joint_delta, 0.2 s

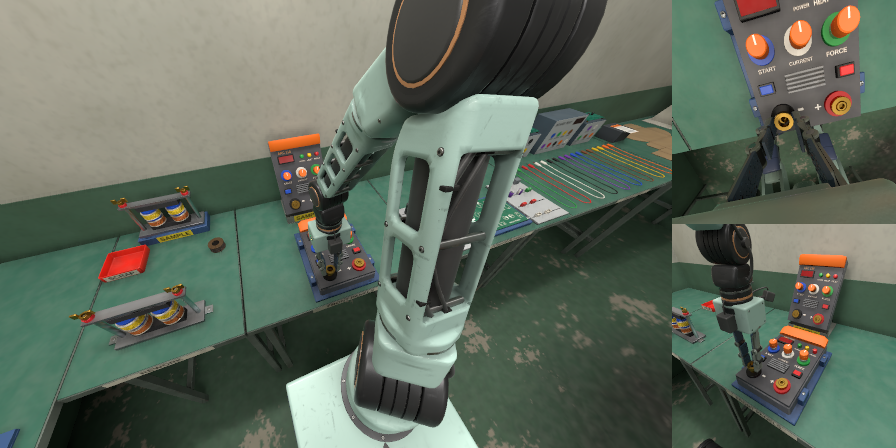R joints 35 14 33 136 -13 33 -171, 351 -20 105, -1 1 -100, 0 -100 -1, 30. Torso joints 323. Base. Camera -5 105 681, 64 -26 -72, -37 -93 0

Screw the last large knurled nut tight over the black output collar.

R493509494503488489511485
